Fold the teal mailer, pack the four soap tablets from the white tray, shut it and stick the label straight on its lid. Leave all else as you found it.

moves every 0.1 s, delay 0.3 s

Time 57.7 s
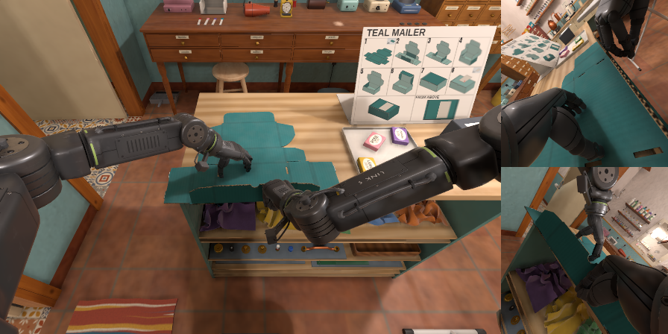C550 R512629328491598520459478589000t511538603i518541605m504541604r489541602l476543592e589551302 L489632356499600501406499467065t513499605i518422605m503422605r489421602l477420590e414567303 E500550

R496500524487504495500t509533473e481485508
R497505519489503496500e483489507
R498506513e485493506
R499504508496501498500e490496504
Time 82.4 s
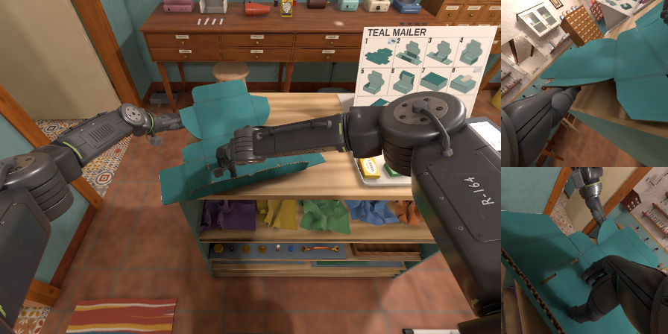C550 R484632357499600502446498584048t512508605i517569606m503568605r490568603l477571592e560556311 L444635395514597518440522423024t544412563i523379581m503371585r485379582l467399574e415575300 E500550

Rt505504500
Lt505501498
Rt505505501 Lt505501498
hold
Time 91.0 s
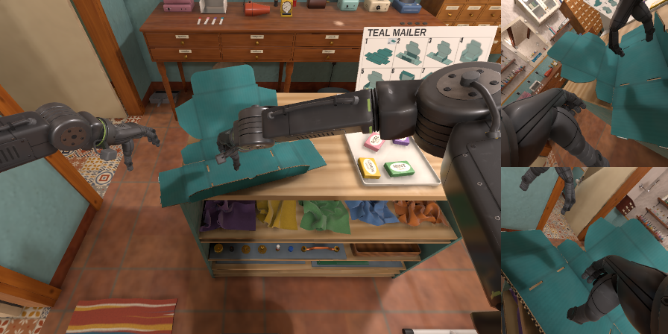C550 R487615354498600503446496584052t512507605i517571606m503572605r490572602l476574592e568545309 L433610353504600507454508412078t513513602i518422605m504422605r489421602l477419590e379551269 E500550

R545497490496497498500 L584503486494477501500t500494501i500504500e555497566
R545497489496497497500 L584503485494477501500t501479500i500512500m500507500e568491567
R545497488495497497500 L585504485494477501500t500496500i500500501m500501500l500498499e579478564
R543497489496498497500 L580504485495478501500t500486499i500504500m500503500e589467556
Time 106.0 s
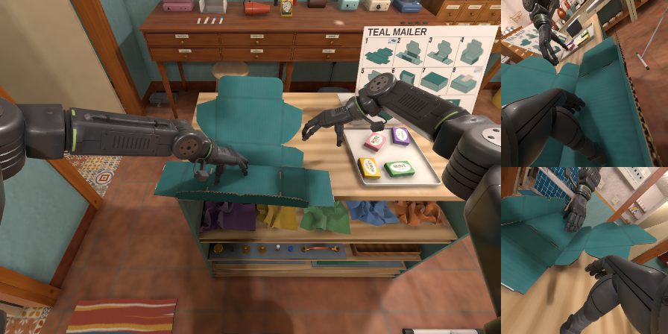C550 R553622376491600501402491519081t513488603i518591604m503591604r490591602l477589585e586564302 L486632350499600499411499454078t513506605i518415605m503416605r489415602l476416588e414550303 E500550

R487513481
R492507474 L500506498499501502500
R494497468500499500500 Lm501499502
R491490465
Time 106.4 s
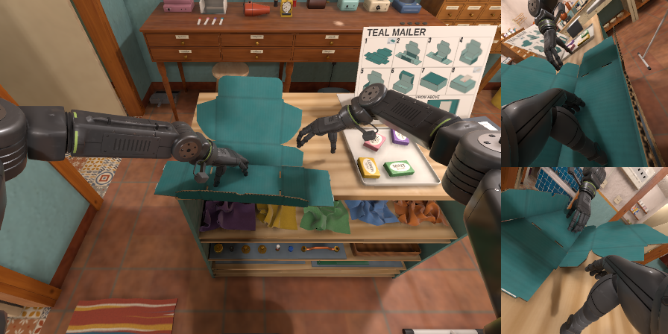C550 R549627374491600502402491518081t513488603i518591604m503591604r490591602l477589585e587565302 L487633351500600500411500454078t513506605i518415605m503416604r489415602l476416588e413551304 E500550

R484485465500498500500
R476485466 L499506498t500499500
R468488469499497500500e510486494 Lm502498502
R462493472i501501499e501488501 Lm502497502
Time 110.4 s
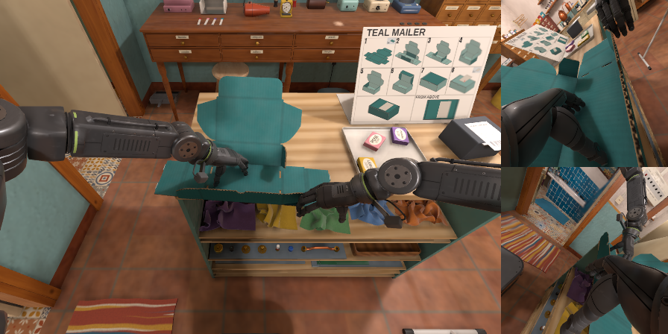C550 R543629318491600501402491515081t513488603i518591603m503591604r489592601l477589585e619556273 L486633351500600501411501454078t513506605i518415605m503415605r489415602l476416588e413551304 E500550

R463500527e470501534
R463501516l499502499e474499528
R466503504l500502499 Lm501494500
R473504496
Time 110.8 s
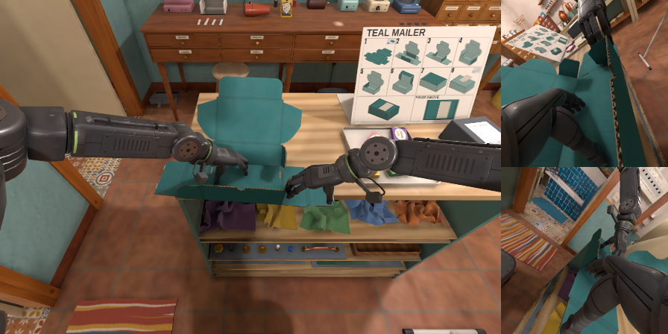C550 R537627332491600501401491515081t513488603i518591603m504589605r489592601l477587586e612556284 L486632351501600501411501454078t513506605i518415605m503416606r489415602l476416588e413551304 E500550

R482503494i500503499 Lm501494500
R492500496 Lt500499500
R504489499
R514475500
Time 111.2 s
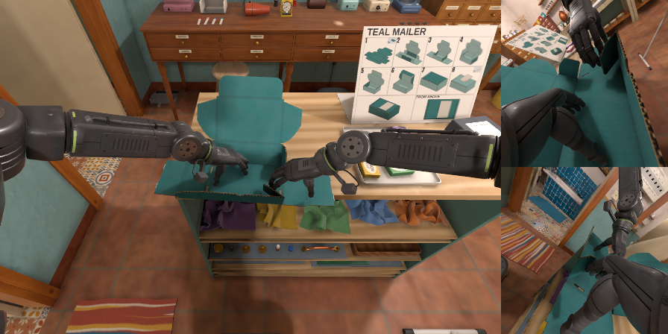C550 R526627335491600501402491515081t513488603i518590604m503591604r489592601l477589585e605555291 L487632351501600501411501454078t513506604i518415605m504415605r489415602l476416588e413551304 E500550

R521458496
R522448491i501501500e522476477 Lm500495501
R517456490
Ri501500500
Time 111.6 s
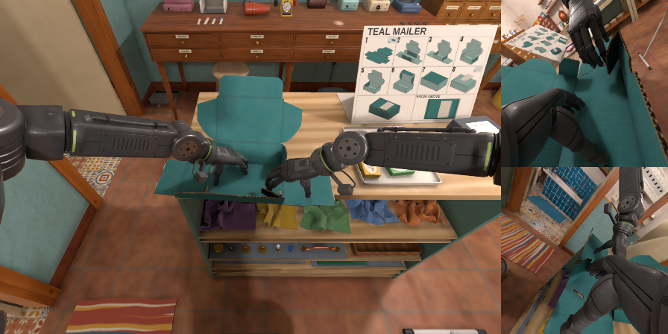C550 R525625335491600502402491515081t513488603i517591603m503591604r489592601l477589585e605554291 L486632351501600501411501454078t513506604i518415605m504415605r489415602l476416588e413551304 E500550

Ri500498501
hold
hold
hold
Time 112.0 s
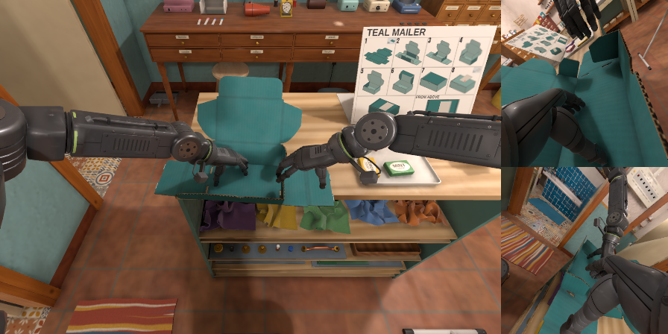C550 R531612332491600502402491515081t513488603i518592603m503591604r489592601l477589585e611548285 L486632351500600501411501454078t513506604i518415605m503415605r489415602l476416588e413551304 E500550

hold
hold
R501500501
Lt500501500
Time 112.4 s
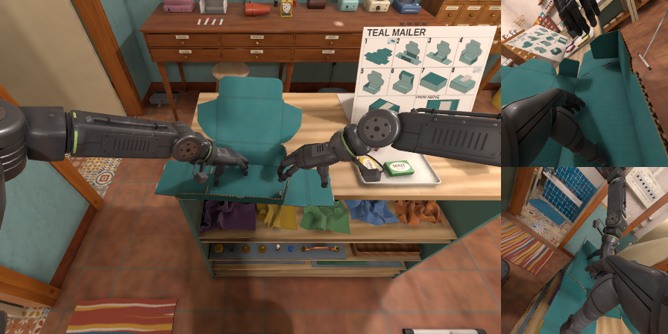C550 R531611332491600502402491515081t513488603i518591604m503591604r489592601l477589585e612548284 L486632351501600501411501454078t513506604i518415605m503415605r489415602l476416588e413551304 E500550

R501500501
R501500501
hold
Lt500499500
hold
R500499502t500503501i500496501m500497501r500498501l500497502
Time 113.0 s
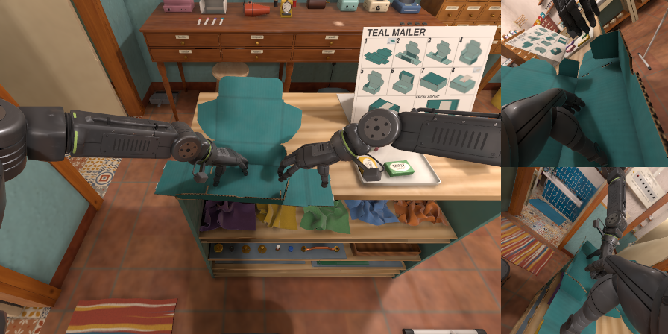C550 R531611333491600501402491515081t513488603i518591604m503591604r489592601l477589585e611548284 L486632351501600501411501454078t513507604i518415605m503415605r489415602l476416588e413551304 E500550

R496494515500501499500t500508502i500491502m500492501r500493501l500493504
R492488530500502498500t500511502i500489501m500488501r500489501l500491505
R488483542499503497500i500489500m500488500r500488501l500491504
R486482547498503497500t500508500i500489500m500488500r500487500l500490503
R487489546492502497500t500511500i500489500m500488500r500488500l500490502e463500532
R490499541486500498500t500510500i500495500m500495500r500490500l500493501e457505534
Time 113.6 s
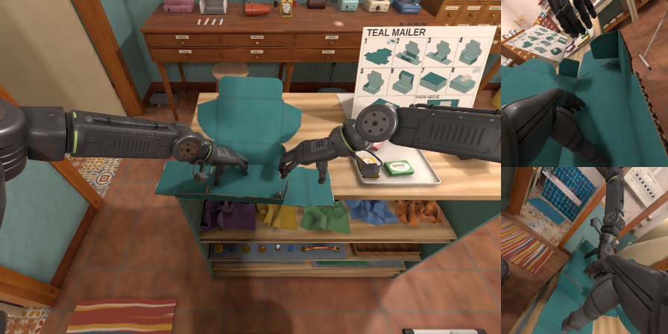C550 R531610336492600501402492516075t513495604i518581606m503583605r489585602l477583589e610548286 L486632351500600501411501454078t512506604i518415605m503415605r489415602l476416588e413551304 E500550

R491507537480498498500t500504500i500496500m500495500r500495500l500496500
R492511535477497499500t500503500r500497500 Lm501496500
R491512535476497499500t500503500
R492516531476498500500t500499500
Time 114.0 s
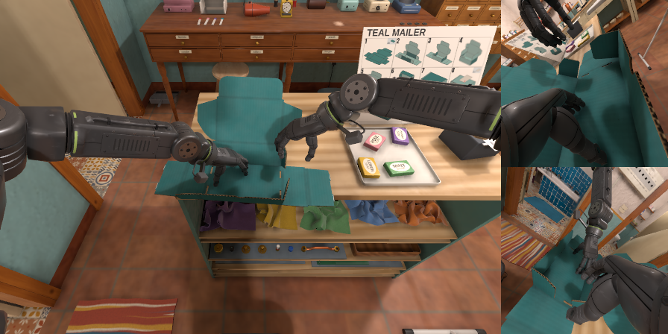C550 R527606350495600495402496518049t513507605i518569605m503570605r489570602l477570592e600547296 L486633351501600501411501454078t513506604i518415605m503415605r489415602l476416588e413551304 E500550

R493531518483498500500t500510499i500493499m500496499
R495545503490499500500t500502500i500499500m500499500 Lm500496501
R498541496t500510499i500496500m500498500 Lm500496502
R500527495t500497500i500503500m500502500
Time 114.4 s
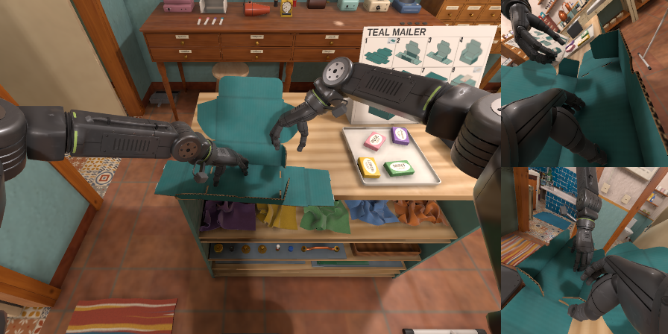C550 R525610360497595470401501516044t513510605i518567605m503567605r489567602l477569592e580554306 L486632351500600501411501454078t513506604i518415605m504415604r489415602l476416588e413551304 E500550

hold
hold
Rt500498500
hold
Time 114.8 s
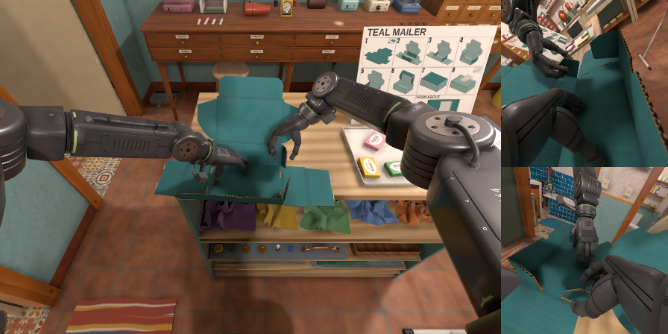C550 R524620360497592461401502514034t513517604i518563605m503565605r489567602l477569592e571562308 L487632351500600501411501454078t513506604i518415605m504415605r489415602l476416588e414551304 E500550

Rt500503500i500497500m500498500r500497500l500497500
Rt500505500i500495500m500495500r500495500l500495500
Rt500505500r500495500l500495500
Rt500504500i500496500m500495500r500495500l500495500
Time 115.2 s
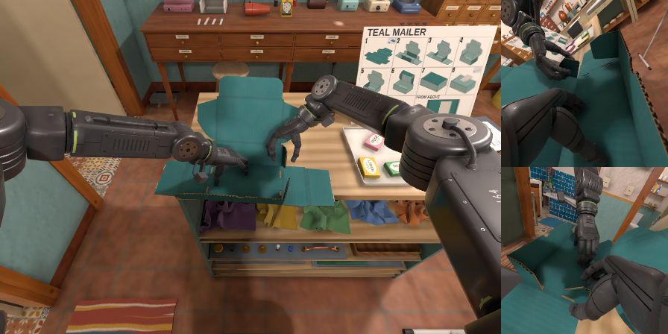C550 R524622360497592462401503514041t513512604i518566605m503567605r489567602l477569592e570563308 L487632351501600501411501454078t513506604i518415605m503415605r489415602l476416588e413551304 E500550

Rt500504500i500496500m500495500r500495500l500495500
Rt500504500i500496500m500495500r500495500l500495500
Rt500504500i500496500m500495500r500495500l500495500 Lm500497501
Rt500504500i500496500m500495500r500495500l500495500
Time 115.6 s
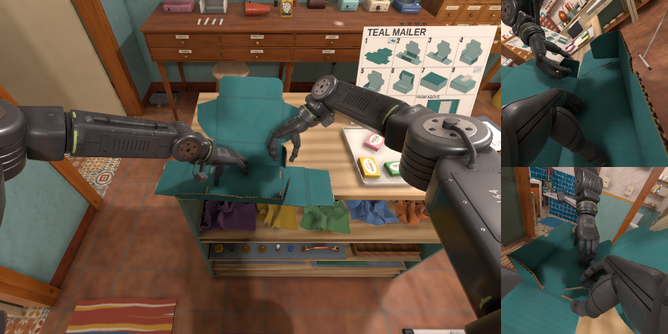C550 R524622360497592462401503515031t513517604i518561605m503561605r489561602l477563592e570563308 L487632351501600501411501454078t513506604i518415605m503415605r489415602l476416588e413551304 E500550

Rt500504500i500496500m500495500r500495500l500495500
Rt500504500i500496500m500495500r500495500l500495500
Rt500505500i500496500m500495500r500495500l500495500
Rt500505500i500496500m500495500r500494500l500495500
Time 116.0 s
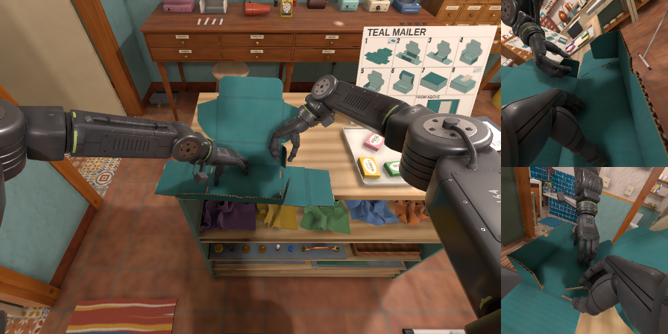C550 R524622360497592462401503515020t513522605i518555605m503554605r489554602l477556592e570563308 L487632351501600501411501454078t513506604i518415605m503415605r489415602l476416588e413551304 E500550

Rt499505500i500496500m500495500r500494500l500495500
Rt499505500i500496500m500495500r500494500l500495500
Rt500505500i500496500m500495500r500498500l500495500
Rt500500499i500495500m500496500r501499499l500498500
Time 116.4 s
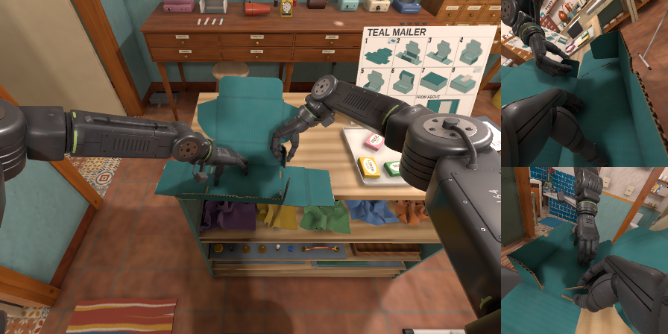C550 R524622360497592462401503515009t513528605i518550605m503548605r489547602l477549592e570563308 L487632351501600501411501454078t513506604i518415605m503415605r489415602l476416588e413551304 E500550

Rt500500499i500495500m500499500l500501500
Rt501511497i499496499m500497499r500497499l500498499
Rt503530487i499489494m500493496r500497499
Rt506542474i498482488m501488493r501494497l501497499
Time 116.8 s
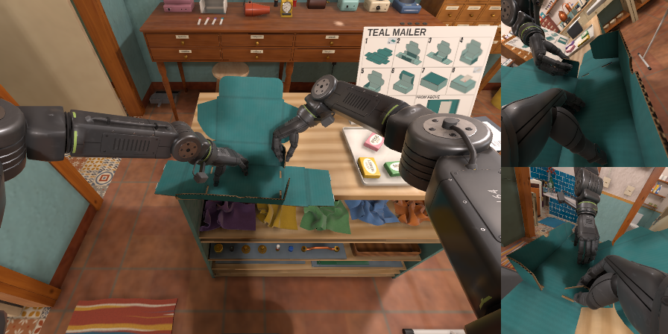C550 R524622360497592462401503514003t513529605i518545605m503543606r489545603l477546592e570563309 L487632351501600501411501454078t513506604i518415605m503415605r489415602l476416588e414551304 E500550

Rt508543469i498479486m502485490r502492496l502496499
Ri498478486m502484490
Rt507540470r501493497l501497499
Ri498477486r500494497 Lt500501500m500500501
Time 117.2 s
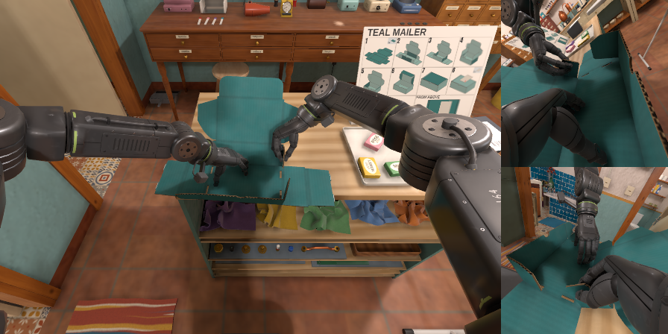C550 R523622360497592462401503514000t513534604i518543604m502544606r489545603l476546592e570563308 L487632351501600501411501454078t513506604i518415605m504415605r489415602l476416588e414551304 E500550

Rt506540471 Lm499501501
R501500499501501500500 Lm499502501
R500500496506501499500e515492498 Lm499503501
R498501493513501499500e529487495
R498502490517500498500 Lt501501500m500504502
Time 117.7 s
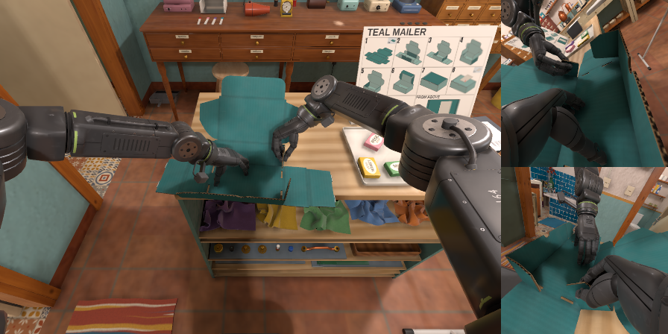C550 R523622360497592462401503514000t513535604i518544604m504544605r489544602l477543591e570563308 L487632351501600501411501454079t512506605i518415605m504412605r489415602l476416588e414551303 E500550

R498503488520500499500
R499503488520500499500i498475485m501484490r501495498l500499500 Lm500505502
R499504488520500499500
R500505488520500499500 Lm500506502
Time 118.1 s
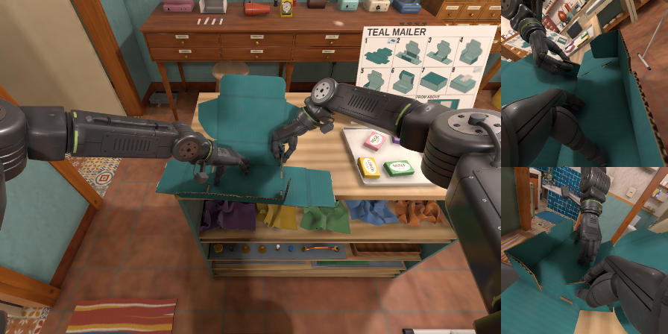C550 R523622359498596473401503515000t514535604i518544605m504543605r489543602l477543591e577560307 L487632351500600501411501454079t512506605i518415605m503413605r489415602l476416588e413551304 E500550

R500505488520500499500
R500506489520500499500e520487490 Lm500507502
R500506489520500499500
R500507490519500499500 Lt501500500m500508502
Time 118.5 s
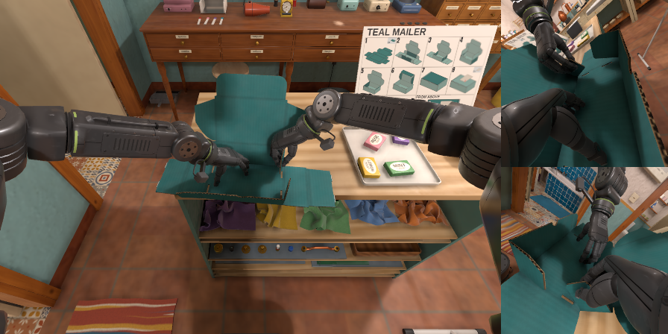C550 R522624356500600494401501515000t514535604i517544605m503543605r489543602l477542591e587556303 L487632351500600501411501454079t512506605i518415605m503413605r489415602l476416588e413551304 E500550

R500507490519500499500
R500508491518500499500t505539472i498474484m501484489e506485496
R500508492518500499500e504486497 Lm500509502
R500507493513500500500e503493498
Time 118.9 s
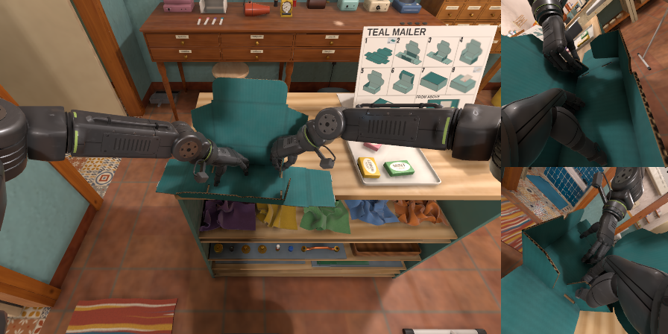C550 R522626354502599514401499515000t514535604i517544605m503543605r489543602l477542591e593552300 L487632351501600501411501454079t512506605i518415605m503413605r489415602l476416588e413551304 E500550

R500506494509500500500e503500498 Lm500510502
R500506496506500500500e505506497
R500505497504500500500e504510498 Lm500511502
R500504498e502509499
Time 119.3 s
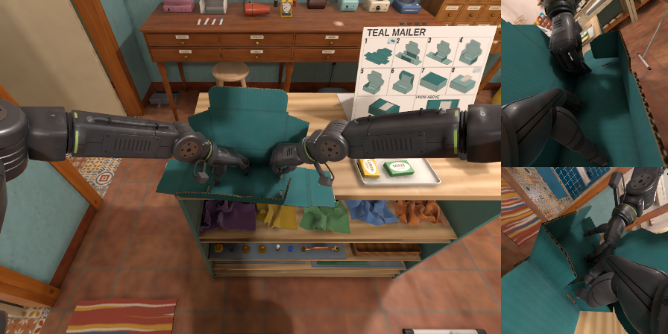C550 R522628353503595531401498515000t514535604i518544605m504543605r489543602l477542591e594548299 L487633351501600501411501455079t512506604i518415605m503413605r489415602l476416588e414551304 E500550

Re500504500
Lt501499500m501511502
hold
Lt501499500
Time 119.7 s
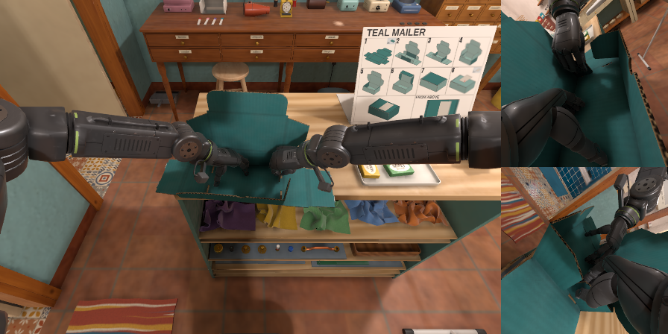C550 R522628352503593536401497514000t514535604i517544605m504543605r489543602l477542591e596549298 L487633351501600501411501455079t513507604i518415605m503414605r489415602l476416588e413551304 E500550

Lm500512502
R500504499 L498503496t501502500i500498500m500509502r500497500l500498499
R500505499t504539473m501484490r501496499l501499500 L498487492t501507498i500494498m500504502r500493499l500495497
R501506499 L495469486t500506498m501503502
L483455483499501500500m501502501e476472485
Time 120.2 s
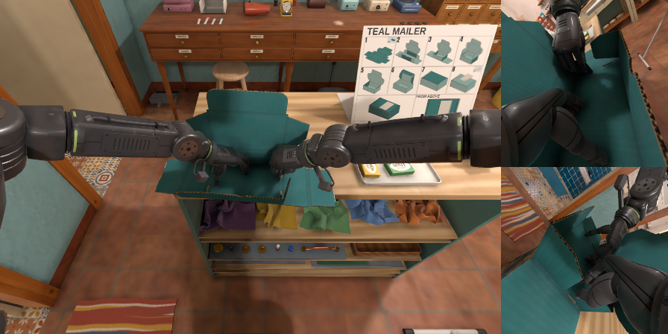C550 R522628352502593536401497514000t514535604i517544605m504543605r489543602l477542591e596548298 L487632351501600501411501454079t513506604i518415605m503414605r489415602l476416588e413551304 E500550

L469449482500503498500t499501500m500494499r500499500
L458451482501504497500m500493498
L451455483501506496500m500494498
L445468492501507496500
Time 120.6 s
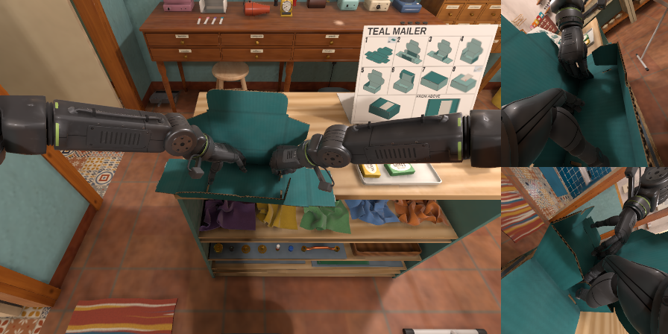C550 R522628352502593536401497514000t513535604i517544605m503543605r490542602l477542592e596549298 L484624347500600500411500455080t514512602i518413605m504416607r489408601l476412586e410546302 E500550

L438482503501509497500
L433494512501510497500e471520471
L430500516501511497500
L430502518501511497500
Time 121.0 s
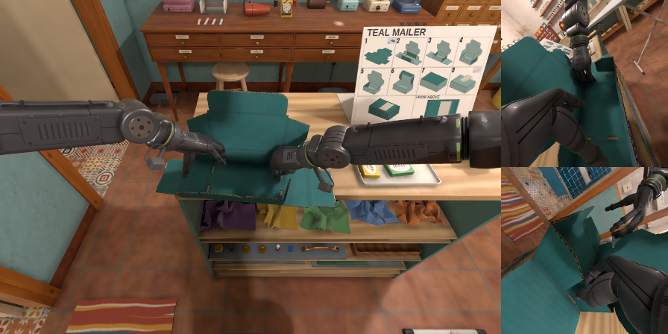C550 R522628352502593536401497514000t513535604i517544605m503543605r490542602l477542592e596549298 L470612344503600502409504460080t513512603i518413605m504409605r489408601l477412586e395543291 E500550

L433503521501511497500
L450506537500510498500
L470509554500509499500e534515536
L487511566500507500500
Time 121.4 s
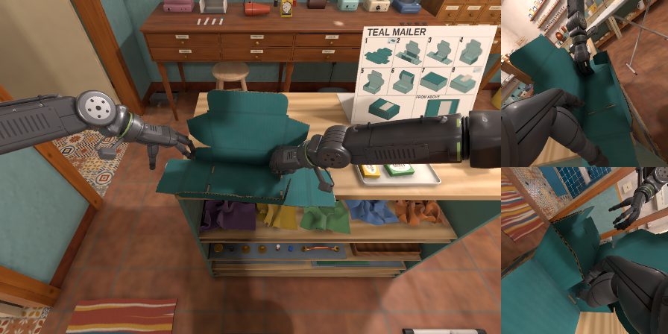C550 R522628352502593536401497514000t513535604i517544605m503543605r490542602l477542592e596549298 L449611349507600502405507470080t513512603i518413605m504409605r489408601l477412586e387549282 E500550

L496511570501506500500
L501509555501504500500
L503506534
L503503515501501501500
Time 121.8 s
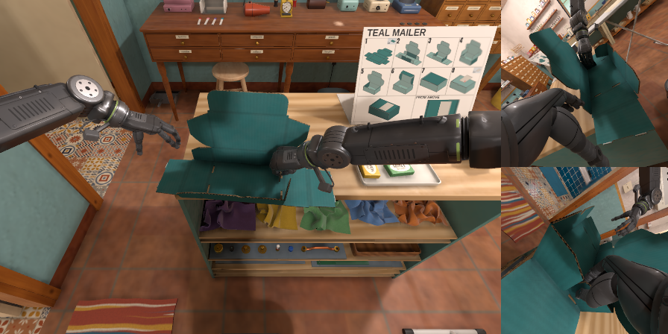C550 R522629352503593536401497514000t513535604i517544605m503543605r490542602l477542591e596549298 L438614364509600501403509479080t513512603i518413605m504409605r489408601l477412586e394555289 E500550

hold
hold
hold
L503501500
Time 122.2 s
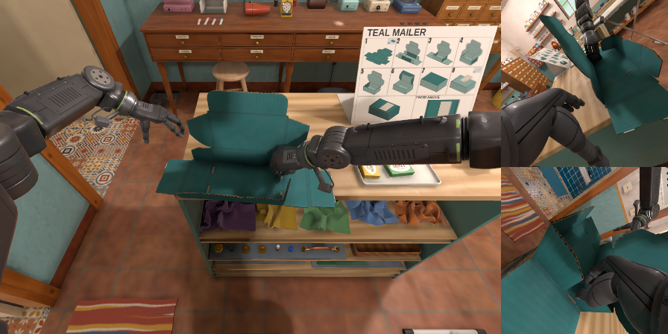C550 R522629352502593536401497514000t513535604i517544605m503543605r490542602l477542591e596549298 L438616375510600501402510482080t513512603i518413605m504409605r489408601l477412586e410560301 E500550

Rt504539473i498475483l500499500 L513509501
L523519501
L527527500
L524530498
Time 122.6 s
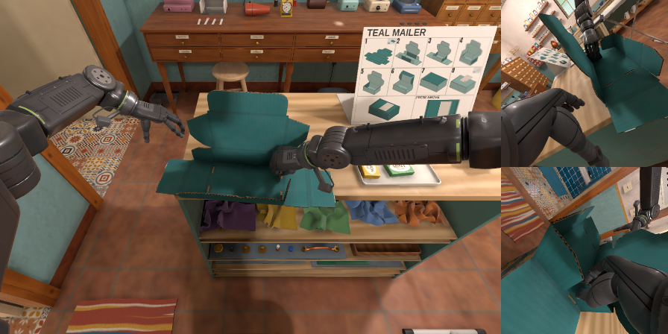C550 R522629352502593536401497514000t513535604i517544605m503543605r490542602l477542592e596549298 L439616376509600502402509482080t513512603i518413605m504409605r489408601l477412586e411560301 E500550

Rl500498499 L522528496
L520524494
L513516487500501500500e493502496
L505508480500503500500e482497491
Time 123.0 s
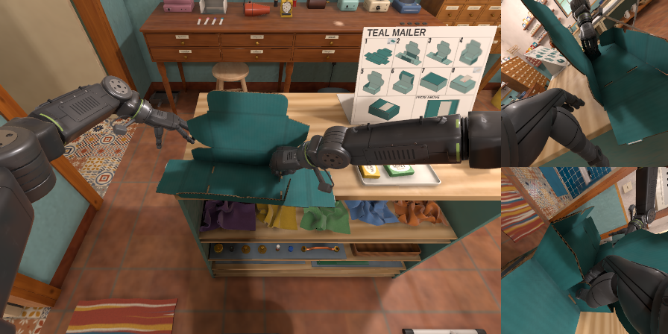C550 R522629352502593536401497514000t513534604i517544604m503543605r490542602l477542592e596549298 L446624376509600501402509482080t513512603i518413605m504409605r489408601l477412586e414564303 E500550

L501503471500505500500
L502501464500508500500
L508500461500510500500
Rl502498500 L515500460500511500500
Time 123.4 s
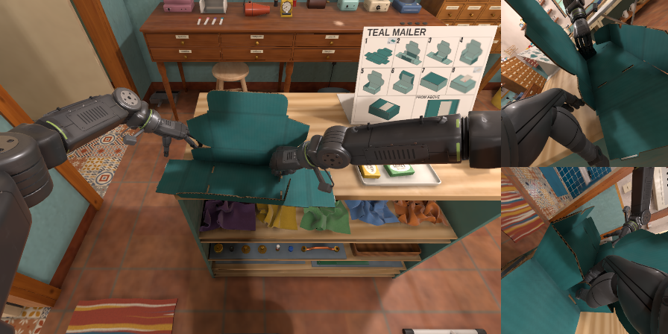C550 R522628352502593536401497514000t513534604i517544604m503543605r490542602l476541591e596549298 L450629373509600502402509483080t513512603i518413605m504409605r489408601l477412586e412565301 E500550

L524499463499512500500i501495498
L532499468499512499500e497495499
L536499477499510499500i502494497
L537499485i501496498m500498499
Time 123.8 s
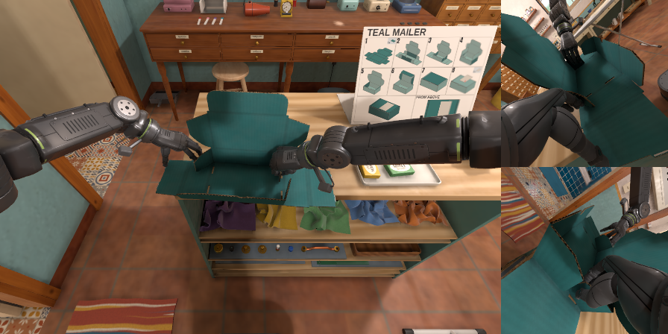C550 R522628352502593536401497514000t513534604i517543604m503543605r490542602l476541592e596549298 L452629361508600501401508493080t513512603i517413605m504409605r489408601l477412586e403563296 E500550

Rt503538474i498474483r500499500 L533500493m500494499
Rm501487491r500497498 L528500499i500497499m500491498
L520501501m501488497
Rt505542469i499477487m501492495r500497498 L513499501i500495498m500485497r500496499
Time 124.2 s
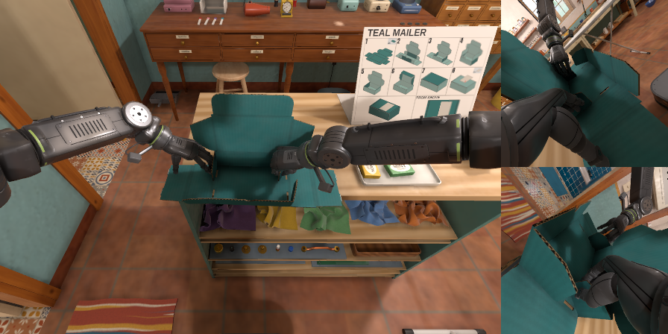C550 R522629352503593536401497515000t515534604i517545605m503540604r490539601l478539591e596549298 L462629354509600500400509502080t513512603i518412604m503416606r489410602l477412586e402562296 E500550

L501490498i500499499m500490497l500498499
L493477496m500492498r500495498l499495497
L485460497r500495498l499494497
R498506497 L478448497r500498499e482473489
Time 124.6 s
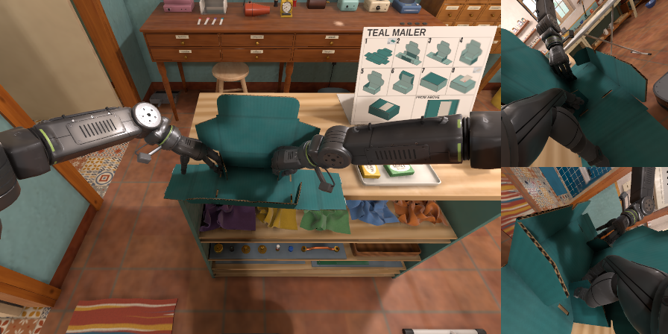C550 R523629352503593536401497515000t516535604i517545605m504538603r490537599l481538591e596549298 L466629354510600500401510503080t513512603i518409604m504410605r489412602l477415587e404562297 E500550

L470456493i500497499m500503501r500501500e478476484
Rt503538470i499474485l497501500 L462472487m500506501r500502501e476483481
L457488481l500501501
L456496476m500503501
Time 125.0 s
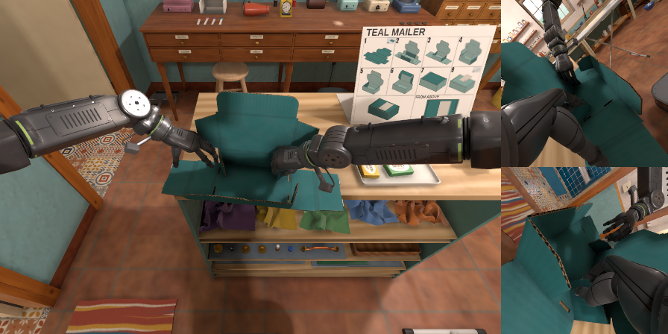C550 R522628352502593536401497515000t518538603i517547606m503540604r490536599l479539591e596549298 L462618353509600500400509503080t513512603i518412605m504402603r490407601l476410584e400558295 E500550

L465500464
Rt503537471m502490493 L477503451
L487505440
L492506434
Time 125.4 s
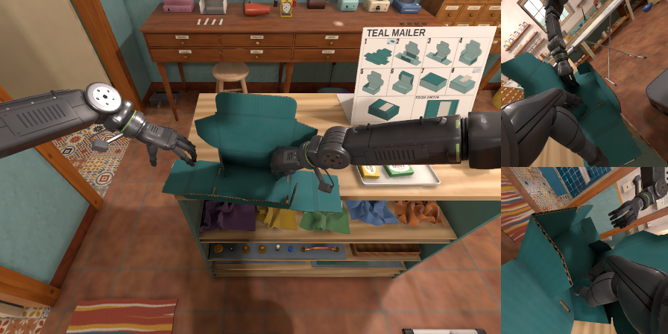C550 R522629352502593536401497515000t518538603i517547606m503540604r490536599l480539590e596549298 L451613348509600500400509503080t513512603i518409604m504408604r490408601l476410584e392554288 E500550

L494506432e472498451
L495508435
L498517456
L500528481
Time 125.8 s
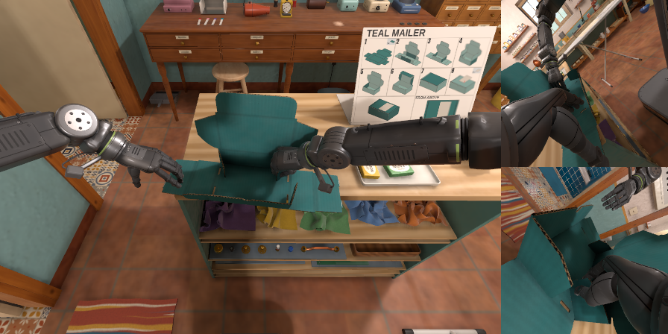C550 R522629352502593536401497515000t518538603i517547606m503539604r490536599l480538590e596549298 L445615333509600500400509503080t513512603i518409604m504409605r490409602l476410585e382554275 E500550

L501537501
L501539513
L501529520
L501515527e513505525
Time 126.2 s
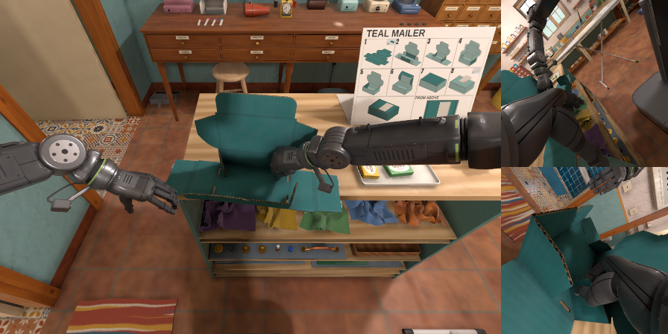C550 R522629352503593536401497515000t518538603i517547606m503540604r490536599l480539590e596549299 L444620318509600500400509503080t513512603i518409604m504409605r490409602l476410585e376555264 E500550

L504502533
L509494537
L517491538
L525491538
